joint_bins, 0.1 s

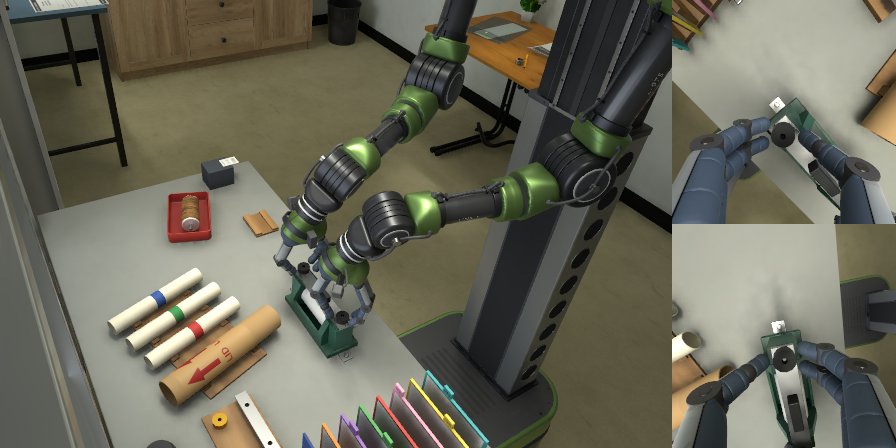R joints -23 13 73 -25 -57 -145, 557 -75 98, -8 -10 -99, -99 11 7, 31, tips 0 -24 145, 12 23 146, -12 23 146. L joints -16 9 77 17 -53 141, 557 74 97, 3 12 -99, 69 -72 -6, 30, tips 0 24 146, 12 -23 146, -12 -23 146. Torso joints 825. Base. Camera 1002 670 921, -44 -64 -63, -85 52 7

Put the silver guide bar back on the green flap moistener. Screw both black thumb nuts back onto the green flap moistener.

129 128 128 129 129 125 47 128 129 128 128 127 128 128 127 128 128 128 128 128 128 128 44 128 128 128 128 129 128 128 129 128 128 128 128 128
